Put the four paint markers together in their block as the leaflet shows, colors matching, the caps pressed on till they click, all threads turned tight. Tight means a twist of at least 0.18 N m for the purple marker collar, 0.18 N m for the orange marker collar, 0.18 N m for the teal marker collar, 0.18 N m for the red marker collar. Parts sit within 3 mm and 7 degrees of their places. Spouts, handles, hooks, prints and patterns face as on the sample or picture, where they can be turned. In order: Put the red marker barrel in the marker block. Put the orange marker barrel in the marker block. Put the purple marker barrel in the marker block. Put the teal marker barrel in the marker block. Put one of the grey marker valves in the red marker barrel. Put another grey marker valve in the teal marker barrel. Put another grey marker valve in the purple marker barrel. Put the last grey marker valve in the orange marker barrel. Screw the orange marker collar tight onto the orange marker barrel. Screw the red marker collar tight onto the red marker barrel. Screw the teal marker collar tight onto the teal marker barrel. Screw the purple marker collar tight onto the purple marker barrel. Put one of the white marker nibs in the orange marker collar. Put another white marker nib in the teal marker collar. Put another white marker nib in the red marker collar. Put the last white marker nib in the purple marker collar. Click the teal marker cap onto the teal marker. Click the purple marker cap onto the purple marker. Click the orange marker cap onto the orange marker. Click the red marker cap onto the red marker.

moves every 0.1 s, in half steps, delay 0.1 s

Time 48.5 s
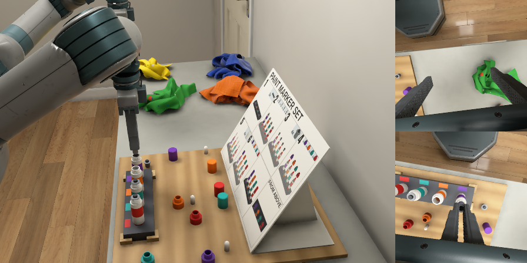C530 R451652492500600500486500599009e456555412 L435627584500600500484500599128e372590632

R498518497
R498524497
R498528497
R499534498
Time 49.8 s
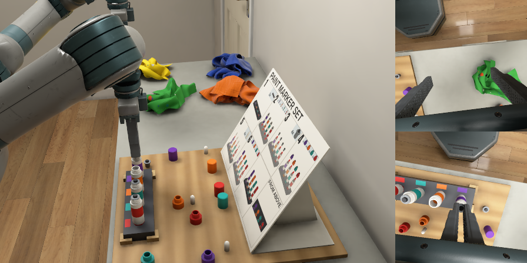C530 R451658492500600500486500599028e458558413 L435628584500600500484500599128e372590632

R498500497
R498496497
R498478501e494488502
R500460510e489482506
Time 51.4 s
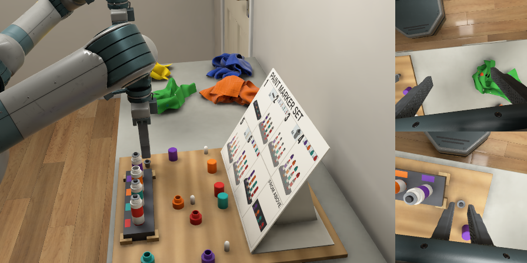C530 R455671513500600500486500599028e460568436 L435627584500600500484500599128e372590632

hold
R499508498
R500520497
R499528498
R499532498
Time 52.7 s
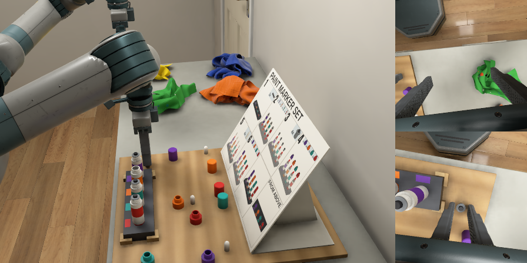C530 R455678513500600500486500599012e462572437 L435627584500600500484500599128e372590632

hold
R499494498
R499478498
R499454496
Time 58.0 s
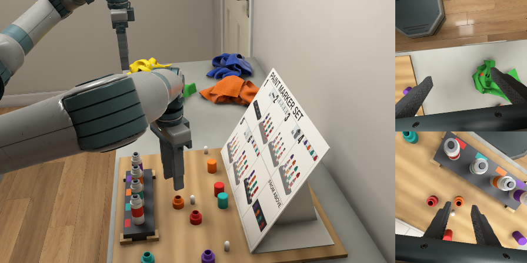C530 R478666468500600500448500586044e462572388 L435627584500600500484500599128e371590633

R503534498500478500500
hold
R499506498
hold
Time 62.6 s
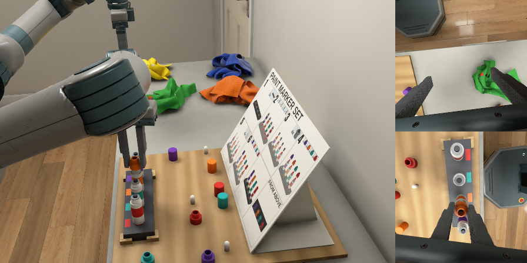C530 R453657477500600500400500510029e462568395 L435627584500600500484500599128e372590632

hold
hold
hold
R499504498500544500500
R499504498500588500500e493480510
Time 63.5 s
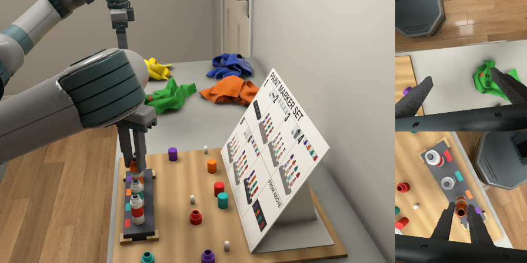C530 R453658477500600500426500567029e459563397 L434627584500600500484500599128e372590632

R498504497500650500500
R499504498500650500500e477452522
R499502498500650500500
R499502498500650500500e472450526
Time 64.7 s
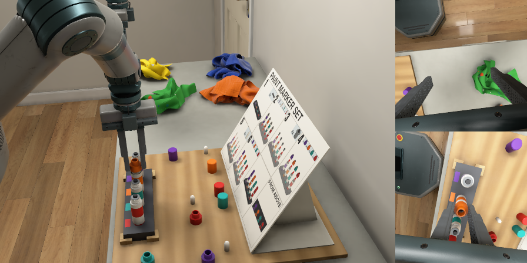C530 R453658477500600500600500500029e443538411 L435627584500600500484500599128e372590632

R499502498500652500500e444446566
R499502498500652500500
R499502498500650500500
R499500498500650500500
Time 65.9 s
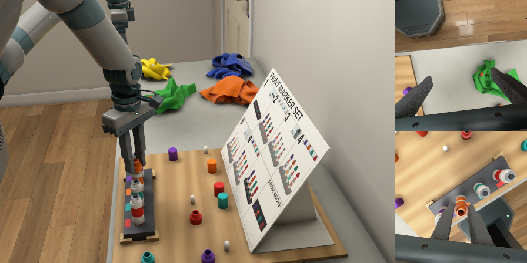C530 R453658477500600500433500426029e425524431 L435627584500600500484500599128e372590632

R499500498500554500500
hold
hold
R498498497500496500500e511506492
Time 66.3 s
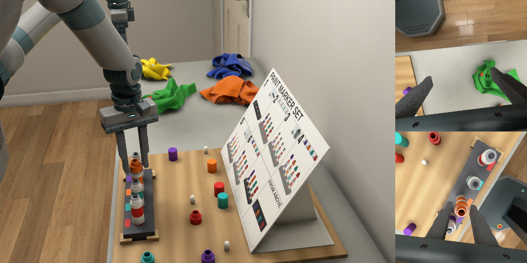C530 R453658477500600500409500458039e425524431 L435627585500600500484500599128e372590632

R496498498500456500500e546526448
R496500498500414500500e591558398
R498500497502380499500e615584373
R505498496502364499500
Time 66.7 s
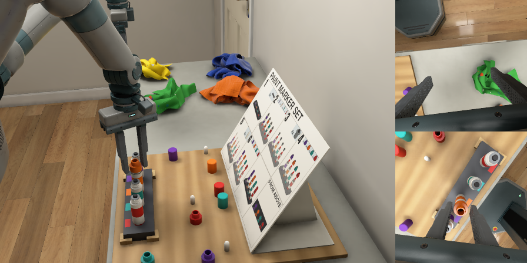C530 R452658477499600499423499436039e435530420 L434627585500600500484500599128e372590632

R505498496502358499500
R502496499502356499500
R500498500502356499500
R499498498502356499500
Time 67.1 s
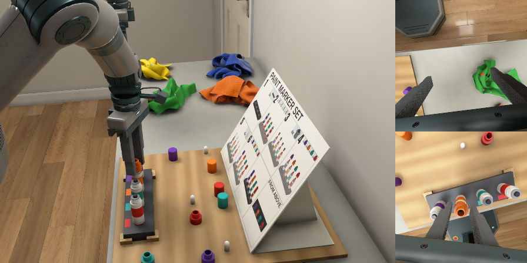C530 R453658477500600500479500402039e445539409 L435627584500600500484500599128e372590632

R500500497500356500500
R500500497500356500500e539558469
R499498498500356500500
R497498500500356500500
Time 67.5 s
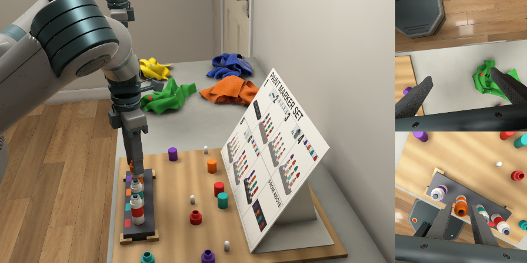C530 R453658477500600500554500416039e452549403 L435627584500600500484500599128e372590632

R496498498500354500500
R498500497500354500500e529552479
R498500497500354500500
R500498497500356500500
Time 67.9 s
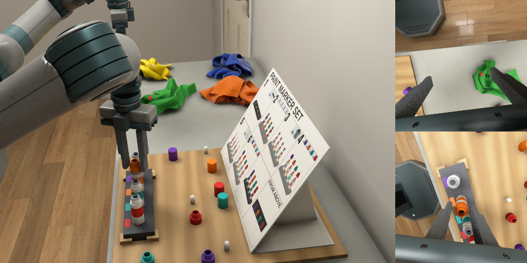C530 R453658477500600500598500478039e457557399 L435627584500600500484500599128e372590632

R499498498500356500500e522548486
R499498498500354500500
R499498498500354500500e518542491
R498500497500354500500
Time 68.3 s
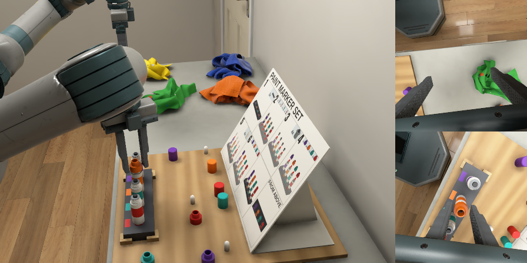C530 R453658477500600500585500553039e460564396 L435627584500600500484500599128e372590632

R499500498500354500500
R498500497500354500500e515542494
R499500498500354500500
R499498498500360500500
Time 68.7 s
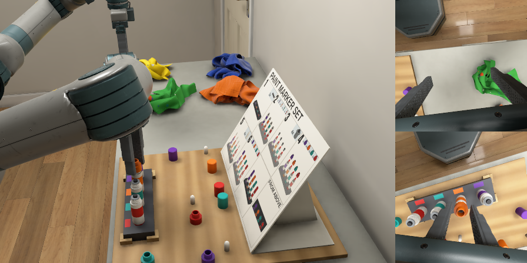C530 R453658477500600500522500598039e463571395 L435627584500600500484500599128e372590632

R499498498500384500500e510528497
R499498498500414500500
R498498497500448500500
hold
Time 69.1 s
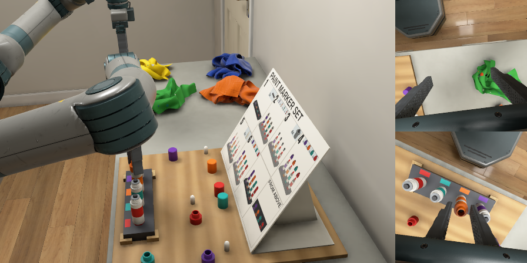C530 R453658477500600500457500590039e465576394 L435627584500600500484500599128e372590632

hold
R499498498500496500461
hold
hold
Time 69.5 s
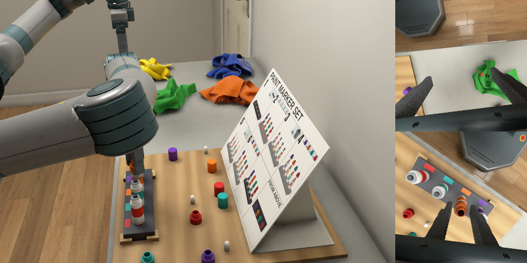C530 R453658477500600500447500585035e465576394 L435627584500600500484500599128e372590632

hold
hold
hold
R499498498502544499500
R499498498502588499500e492478506
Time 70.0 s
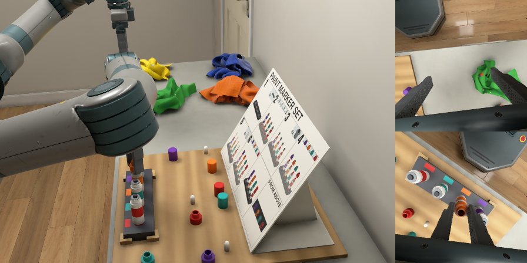C530 R453658477500600500447500585029e465576394 L435627584500600500484500599128e372590632

R499498498500624500500
R499498498500638500500
R499498498500644500500e487464509
R498498497500646500500
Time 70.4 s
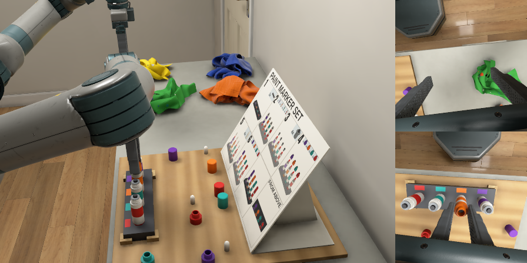C530 R453658477500600500506500600029e464573394 L435627584500600500484500599128e372590632

R498498497500646500500
R498498497500646500500e483460510
R498498497500646500500
R499498498500646500500
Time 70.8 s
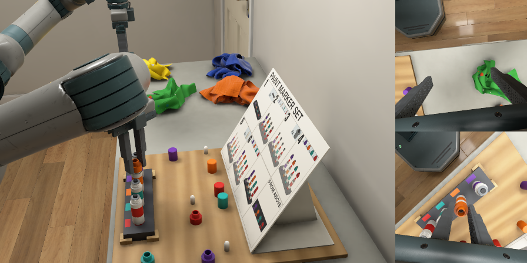C530 R453658477500600500575500566029e461567395 L435627584500600500484500599128e372590632

R499498498500646500500e480454517
R499498498500646500500
R498498497500644500500
R496498498500644500500e474452522
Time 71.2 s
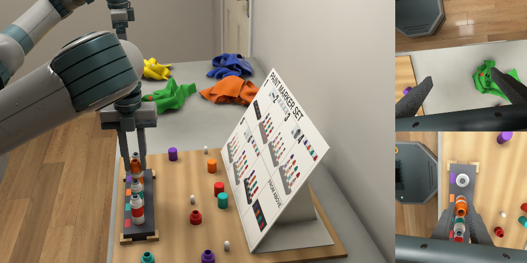C530 R453658477500600500599500484029e457558398 L435627584500600500484500599128e372590632

R496496498500646500500
R497496500500646500500
R497496500500646500500
R499496498500646500500e467448532
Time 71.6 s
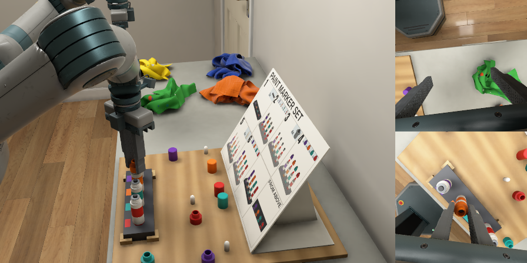C530 R453658477500600500566500425029e454552401 L435627584500600500484500599128e372590632

R499496498502646499500
R499498498502646499500
R499498498502646499500e456444545
R499498498500646500500
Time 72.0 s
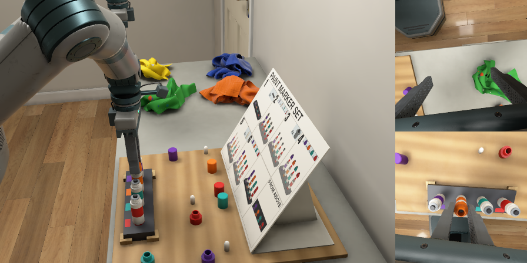C530 R453658477500600500494500400029e448543406 L435627584500600500484500599128e372590632

R499498498500646500500
R499498498500640500500
R499498498502618499500
R499500498502588499510
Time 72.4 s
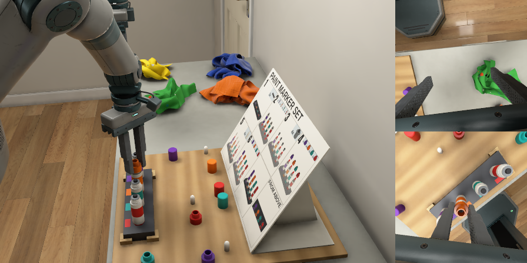C530 R453659477500600500421500439029e438533416 L435627585500600500484500599128e372590632

R499500498502552499500
R500500497500526500500
hold
R500498497500496500500
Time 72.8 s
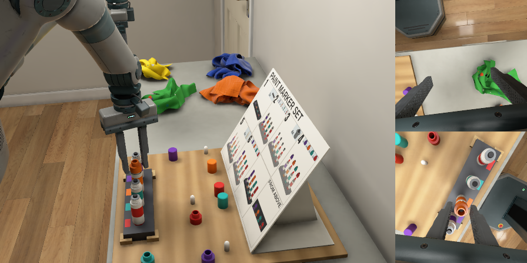C530 R453659477500600500409500458039e436531419 L434627585500600500484500599128e372590632

R498498497500456500500
R496498498500414500500e550546450
R496500498500380500500
R500500497500364500500
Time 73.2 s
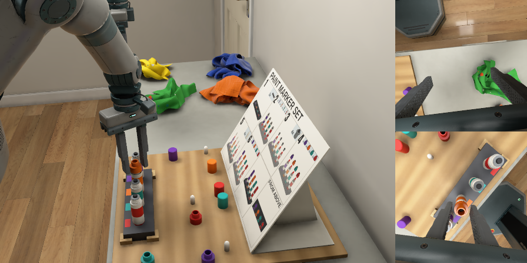C530 R453659477500600500423500437039e438532416 L434627585500600500484500599128e372590632

R500500497502358499500
R499498498502356499500
R499498498502354499500
R499498498500354500500
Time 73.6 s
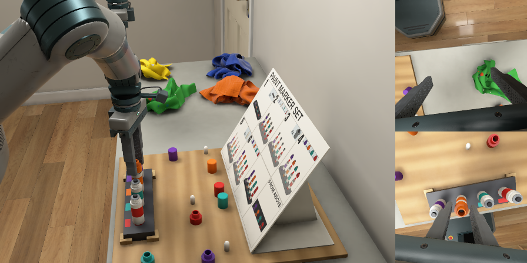C530 R453659477500600500498500400039e449545405 L435627584500600500484500599128e372590632

R500498497500354500500
R500498497500356500500e535558474
R499500498500356500500
R498500497500356500500
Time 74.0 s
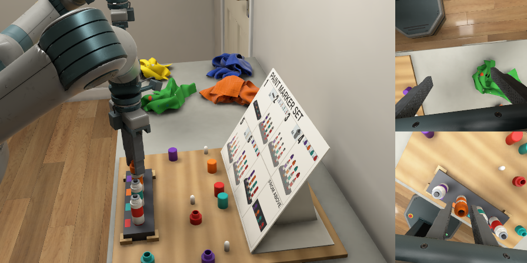C530 R453659477500600500562500421039e454552401 L435627584500600500484500599128e372590632

R497500500500354500500e527550483
R499498498500354500500
R499498498500354500500
R498498497500354500500e521544485
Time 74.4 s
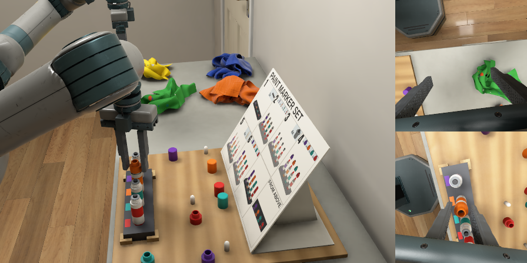C530 R453659477500600500599500488039e458560398 L435627584500600500484500599128e372590632

R498500497500354500500
R498500497500356500500
R499498498500356500500e518544491
R499498498500356500500
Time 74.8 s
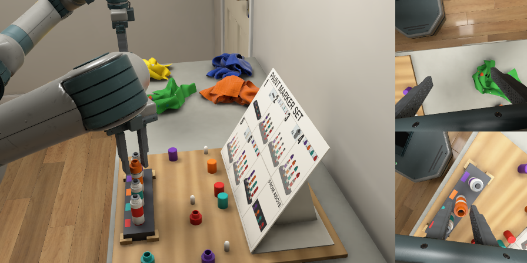C530 R453659477500600500579500561039e461567396 L435627584500600500484500599128e372590632

R499498498500354500500e515538494
R499500498500354500500
R498500497500354500500
R498500497500360500500e512538496
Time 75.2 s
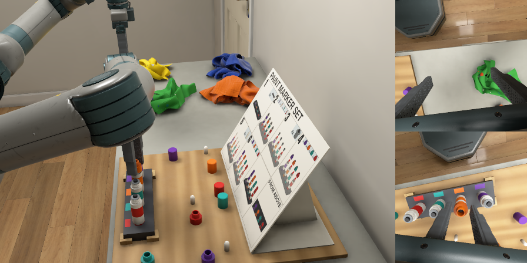C530 R453659477500600500513500599039e464573394 L435627584500600500484500599128e372590632

R499498498500382500500
R499498498500412500500
R499498498500446500500
hold
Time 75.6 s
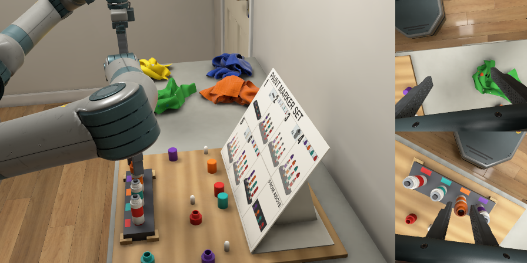C530 R453659477500600500453500588039e465578394 L435627584500600500484500599128e372590632

hold
R498498497500498500461
hold
hold
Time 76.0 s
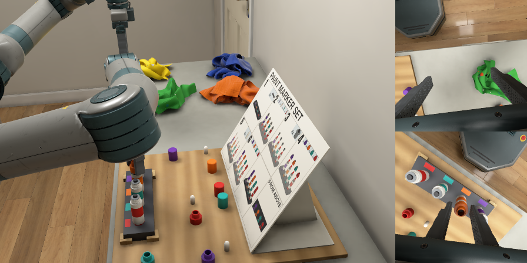C530 R453659477500600500447500585029e466579393 L435627584500600500484500599128e372590632

hold
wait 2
R499498498500544500500e496486505
R499498498500588500500
R499498498500624500500
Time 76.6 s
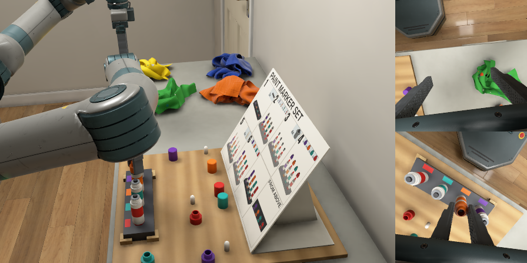C530 R453659477500600500455500589029e465579393 L435627584500600500484500599128e372590632

R499498498500638500500e489466508
R498498497500642500500
R498498497500644500500
R498498497500646500500e486462508
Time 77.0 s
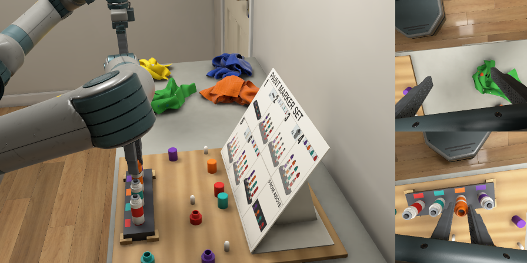C530 R453659477500600500526500597029e464573394 L435627584500600500484500599128e372590632

R499498498500646500500
R497498500500646500500
R497498500500646500500e484460512
R497498500500646500500
